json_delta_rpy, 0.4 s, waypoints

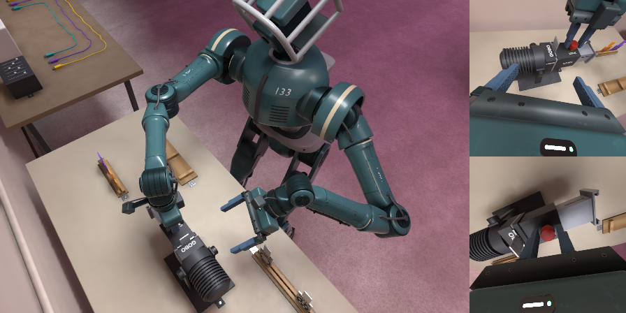R 558 24 182, -2 0 -100, -34 -94 1, 34. L 479 171 221, 66 -48 -58, -59 -81 0, 109. Base. Camera 751 418 1008, -46 -39 -79, -65 76 0

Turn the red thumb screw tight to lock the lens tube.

{"right": {"position": {"x": 0.0, "y": 0.0, "z": -0.1}, "rotation": {"roll": 0.8, "pitch": -0.4, "yaw": 50.4}}, "left": {"position": {"x": -0.1, "y": 0.1, "z": 0.4}}, "base": {"forward": -0.1, "left": 0.1, "turn_left": 0.0}}
